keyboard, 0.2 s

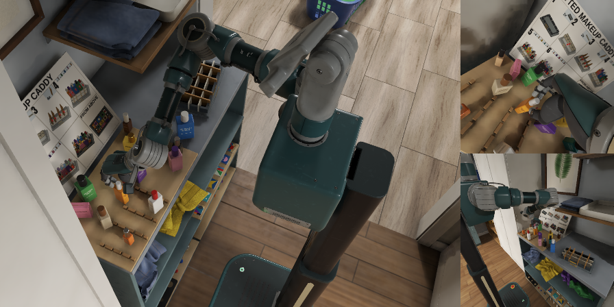R -244 1216 663, 0 100 -1, -96 0 29, 25, tips 15 27 124, 23 67 126, 7 67 125, -10 40 66, -21 39 59. Base. Camera 1321, 5 84 54, 100 -6 0

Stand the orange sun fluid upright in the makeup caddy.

> x1 thumb 0 2 0 index 0 -3 -1 middle 0 -3 0
